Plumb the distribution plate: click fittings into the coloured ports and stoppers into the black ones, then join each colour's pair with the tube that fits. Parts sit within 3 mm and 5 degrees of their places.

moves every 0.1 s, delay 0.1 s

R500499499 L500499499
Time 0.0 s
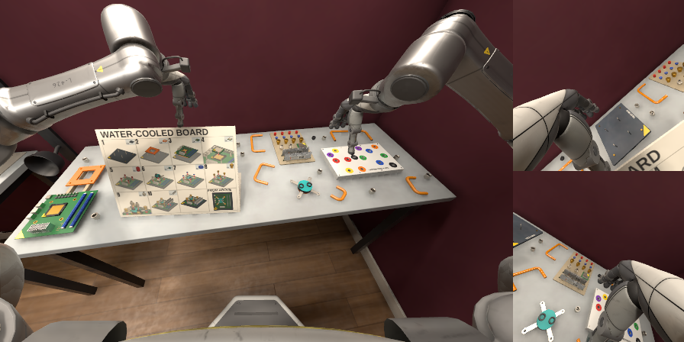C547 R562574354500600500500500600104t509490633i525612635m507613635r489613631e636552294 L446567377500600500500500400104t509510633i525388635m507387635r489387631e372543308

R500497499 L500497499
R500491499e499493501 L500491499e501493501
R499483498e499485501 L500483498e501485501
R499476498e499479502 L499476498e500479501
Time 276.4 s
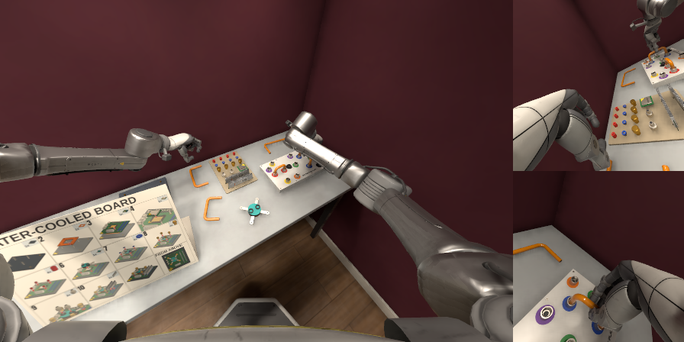C547 R564641413494600500583505556007t516537634i526561635m507559635r489546560e586595318 L431628396518596521447528420012t516469622i518429623m507453580r489457571e365550299

Rt497515495
Rt497515495
Rt497515495
Rt497515495
R501501498500499500500t497515495m498489495
R501503499t497515495
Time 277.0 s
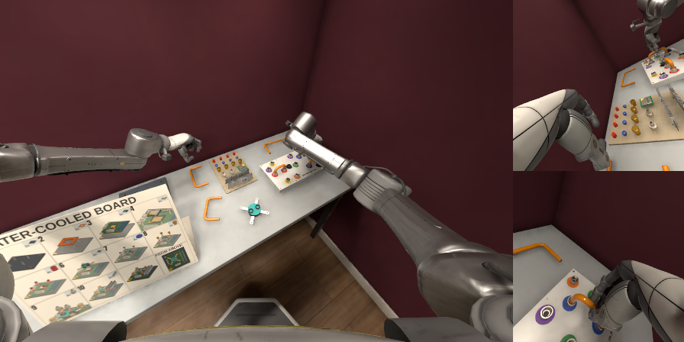C547 R564642413494600500583505556007t516537634i526561635m507559635r489546560e585595318 L431628396518596521447528420012t516469622i518429623m507453580r489457571e365550299

R500504499501499500500t497515495m499490495
R500505499t497516495
R501504499501499500500t497516494m500491495
Rt497516495
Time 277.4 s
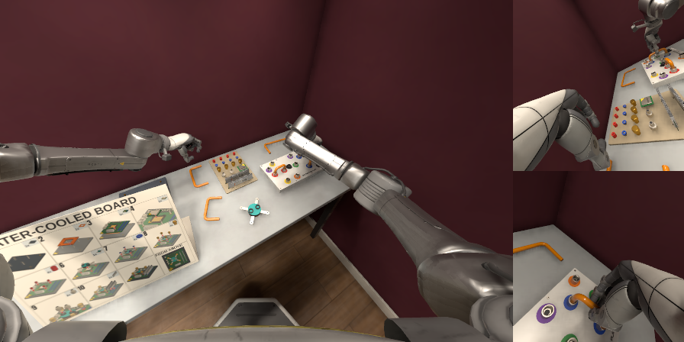C547 R564643413494600500582504557007t516537634i526561635m506559635r489546560e586596318 L431628396518596521447528420012t516469622i518429623m507453580r489457571e365550299

Rt497516494
Rt497516495
Rt497516495
Rt498508498i500498499m500495498
R501499498t500501500i500500501m500499500
Rt500499500i500501500m500501500
hold
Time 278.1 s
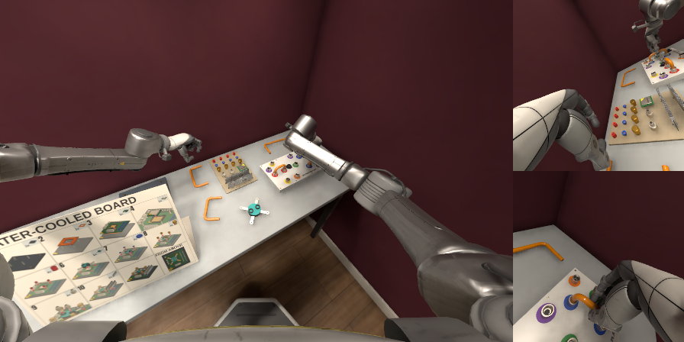C547 R564643413494600501582504558009t516535634i526562636m507560635r489546560e586596317 L431628396518596521447528420012t516469622i518429623m507453580r489457571e365550299

Ri500501499m500501499
Rt500499500i500502500m500501500
Rt499495500i500506500m500505500r500500501
Rt499492499i500508500m500510500r500498505
R501498499t499495500r500499506
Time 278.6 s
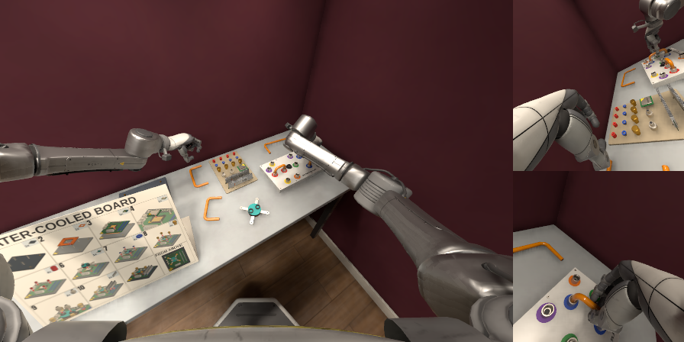C547 R564644413495600501582504558017t515532634i526567635m507564635r489546561e586596317 L431628396518596521447528420012t516469622i518429623m507453580r489457571e365550299

R501497499t500499500m500506501r500499506
R500493499m500502501r500499506
R500488499
R501485499r500499503e501491505
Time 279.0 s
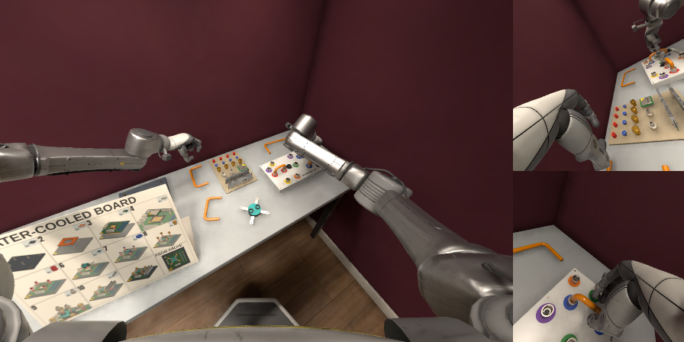C547 R564642413495600501582504558026t515529634i526571635m507572635r489544568e586596317 L431628396518596521447528420012t516469622i518429623m507453580r489457571e365550299

R501484499
R501488499
hold
R501498499
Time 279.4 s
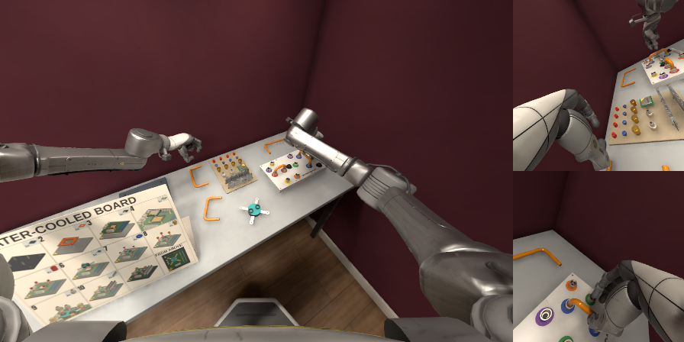C547 R564637413495600501582504558026t515529634i526571635m507572635r489543571e588593318 L431628396518596521447528420012t516469622i518429623m507453580r489457571e365550299

hold
hold
R501493498
R501486498
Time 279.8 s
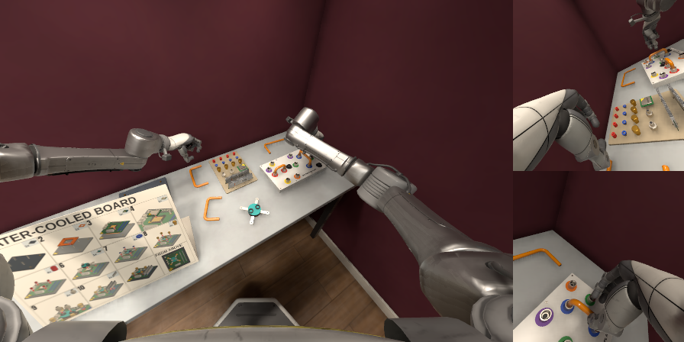C547 R564636413495600501582504558026t515529634i526571635m507572635r489543571e588593318 L431628396518596521447528420012t516469622i518429623m507453580r489457571e365550299

R501483499
R500484499
R500490499
hold
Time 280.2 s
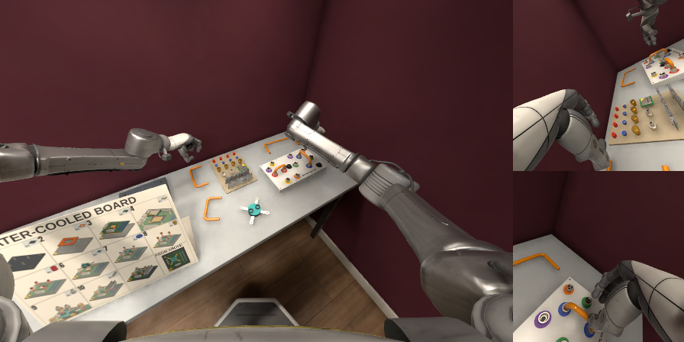C547 R564630413495600501582504558026t515529634i526571635m507572635r489543571e588591319 L431628396518596521447528420012t516469622i518429623m507453580r489457571e365550299

R501499499
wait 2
Rt499496501i499506502m500496497
Rt497484502i497520503m499483485
Rt495471501i495531501m499475464
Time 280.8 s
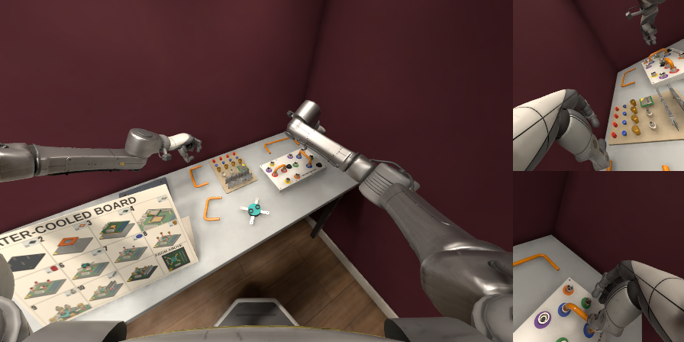C547 R564630413495600501582504558033t514523635i525580637m506564629r489543571e588591319 L431628396518596521447528420012t516469622i518429623m507453580r489457571e365550299

Rt495468498i495531497m500484459
Rt497477496i494520496m501495469
Rt498489497m501499485
Rm500498493
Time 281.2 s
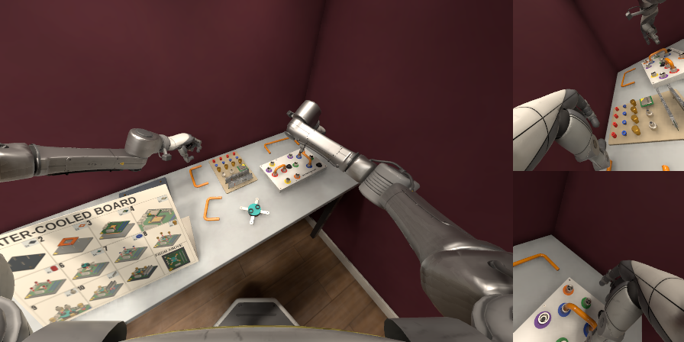C547 R564630413495600501582504558071t509492633i518611635m506547587r489543571e588591319 L431628396518596521447528420012t516469622i518429623m507453580r489457571e365550299

Rm500500495
Ri499500500
Li500500501
Lt499503503i500496504m499500505
Lt497514510i498482511m499496523
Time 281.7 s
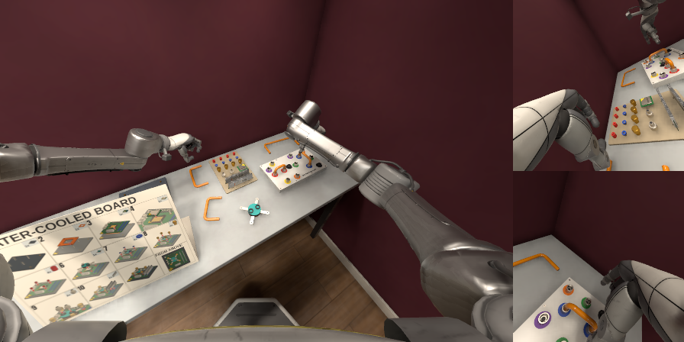C547 R564630413495600501582504558073t509490633i516612634m506547581r489543571e588591319 L431628396518596521447528420012t516469622i518429624m507453580r489457571e365550299

Lt494529512i504469512m498472546
Lt494533506i505468505m499446546
Lt496525500i507483500m500443527
Li505491498m502464507
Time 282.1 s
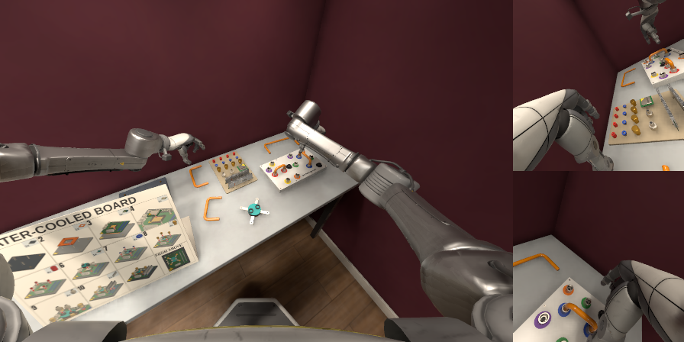C547 R564630413495600501582504558073t509490633i516612634m506547581r489543571e588591319 L431628396518596521447528420070t511497635i520397637m504425628r489457571e365550299

Lt499505499m502484500
hold
hold
hold
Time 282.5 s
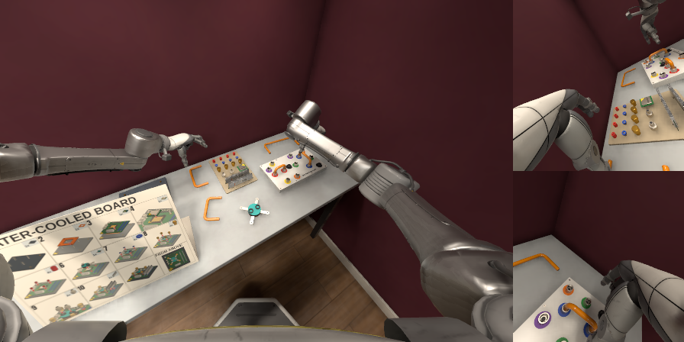C547 R564630413495600501582504558073t509490633i516612634m506547581r489543571e588591319 L431628396518596521447528420104t509510633i525388635m507387635r489457571e365550299

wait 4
R493500497500496500500t500503501i500496501
R485500496500492500500t501505501i500494501
R476501494501487500500t501508501i500491501
R470502493501484500500t501509500i500491500
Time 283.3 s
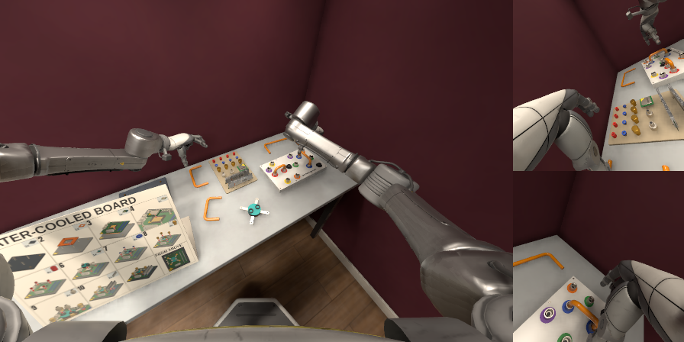C547 R560630413495600500578504562069t509493634i516608635m506547581r489543571e588591319 L431628396518596521447528420104t509510633i525388635m507387635r489457571e365550299

R467502493500482500500t502510500i500490500e497501500
R466502493500482500500t502510499i500490498e496500501
R466502493501482501500t502510495i500490494e495501502
R466503492501482501500t502510492i500491491
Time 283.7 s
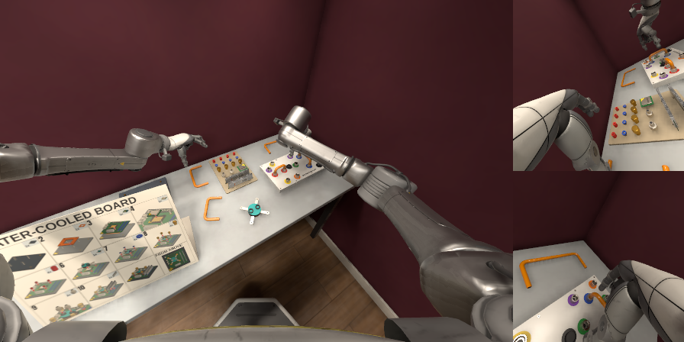C547 R544632410495600500557503582046t512507633i516592634m506547581r489543571e587593319 L431628396518596521447528420104t509510633i525388635m507387635r489457571e365550299

R466502492500482500500t502509490i500491491
R466502491500481500500t502509493i500491494
R467502489501481501500t502510497i501491498
R468502487501482501500
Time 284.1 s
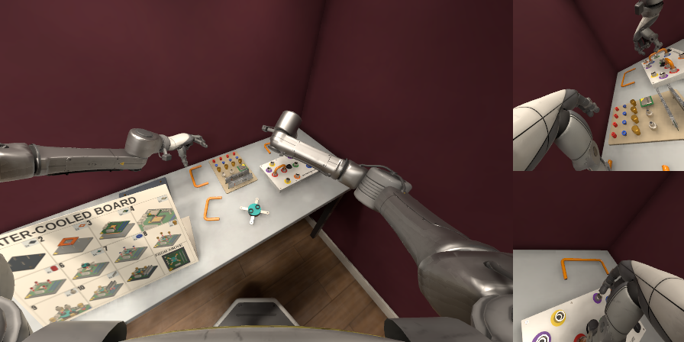C547 R531633407496600499535502594029t514519623i516581624m506547581r489543571e585594319 L431628396518596521447528420104t509510633i525388635m507387635r489457571e365550299

R468502486500482500500i501495500e496500501
R468502485500482500500t501503500i501495500e496499502
R469502484501482501500t500504500e496501501
R470502483501482501500t501505500
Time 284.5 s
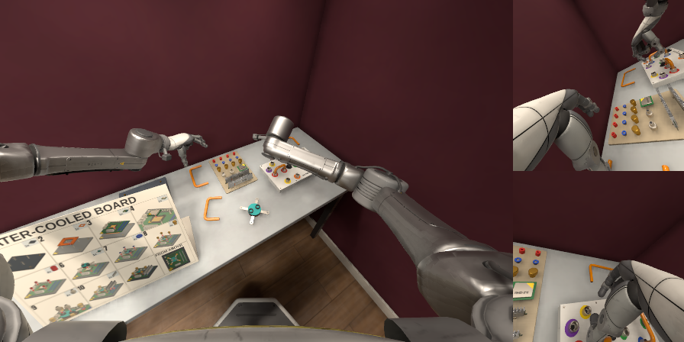C547 R516634402497600499509502600018t516526623i518573624m506547580r489543571e584594319 L432628396518596521447528420104t509510633i525388635m507387635r489457571e365550299

R470502482500481500500t500503499i500497499m500500499
R470502482500482500500t500506498i500493498m500500497r500501498
R469501481500482501500t500501500i499500500m501500500r500501500
R470502480500482501500i500502501m500500501r500500501
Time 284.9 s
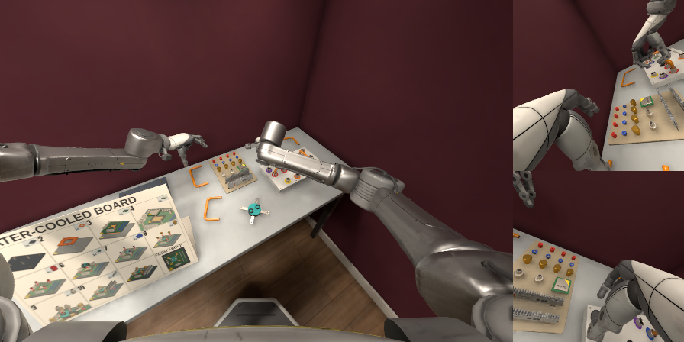C547 R503635395497600499481501598010t517531622i518569623m507547579r489543571e582595319 L432628396518596521447528420104t509510633i525388635m507387635r489457571e365550299

R472502480501482500500
R471501479501481500500e493496504
R471501479500481501500
R472502479500482501500
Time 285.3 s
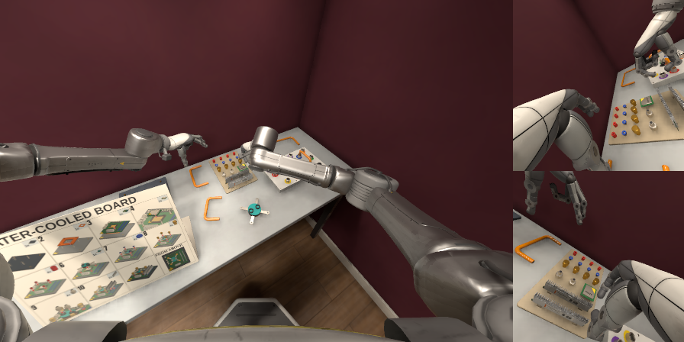C547 R489636387498600499455500589011t516531622i518571624m507547580r489543572e579595320 L432628396518596521447528420104t509510633i525388635m507387635r489457571e365550299

R473502477500482500500
R474501477500482500500
R474501476500482500500
R474501475500482501500
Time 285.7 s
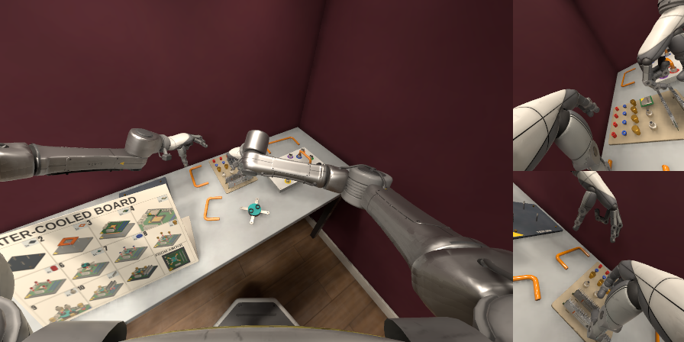C547 R477638378499600499432500574011t516531622i518571624m507547580r489543572e576594322 L432628396518596521447528420104t509510633i525388635m507387635r489457571e365550299

R475501475500482501500
R475501475500482500500
R475501474501481500500
R475501474501481500500
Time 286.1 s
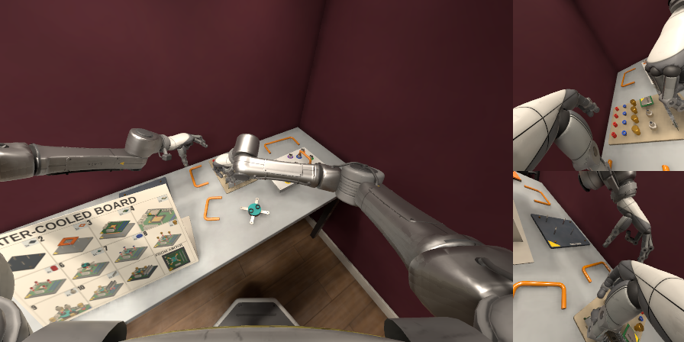C547 R464639366499600499413500549011t516531622i518571624m507547580r489543572e569592324 L432628396518596521447528420104t509510633i525388635m507387635r489457571e365550300

R475501475500482500500
R475502475500482500500e480490506
R476504475500482501500
R478508476500482500500
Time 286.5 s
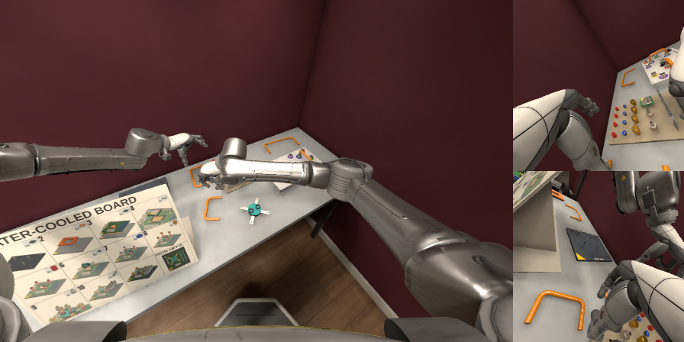C547 R454640357500600500404500527011t516531622i518571624m507547580r489543572e563589326 L432628396518596521447528420104t509510633i525388635m507387635r489457571e366550300

R483515482500483500500
R489521488500485500500
R494522493500490501500
R499519496500494501500
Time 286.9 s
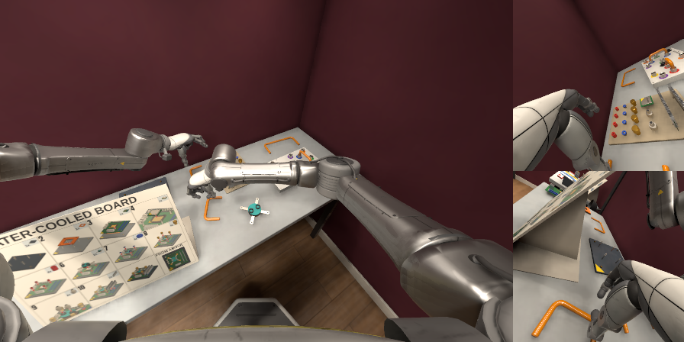C547 R446648349500600500400500500011t516531622i518571624m507547580r489543572e554589326 L432628396518596521447528420104t509510633i525388635m507387635r489457571e366549300

R501510498
R501502499
hold
hold
hold
